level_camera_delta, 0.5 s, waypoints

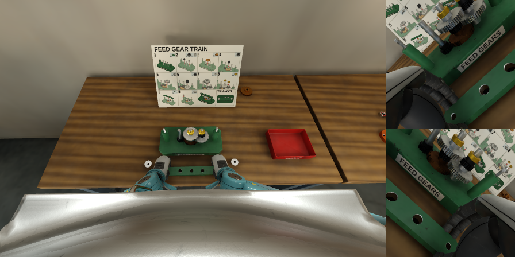R 97 676 185, 1 100 0, -2 0 100, 31, tips 15 24 124, 24 69 125, 7 69 125. L -113 675 180, 0 100 0, 2 0 -100, 31, tips 15 -24 124, 24 -70 126, 6 -70 126. Base. Camera 696, 0 87 50, 100 0 0

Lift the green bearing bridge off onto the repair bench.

R500506500500500500502t500498500i500501500m500501500 L500506500500500500502t500502500i500499500m500499500 B500500500
